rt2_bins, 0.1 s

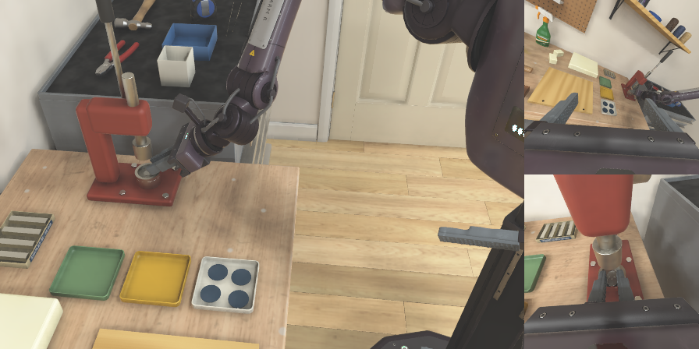R 389 -600 67, 56 -60 -57, -73 -68 0, 16. L 388 32 330, 43 -86 -27, -74 -51 44, 110. Camera 714 154 766, -46 -58 -68, -78 63 0

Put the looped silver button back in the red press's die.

0 130 126 127 128 128 128 220 128 128 128 128 128 128 0
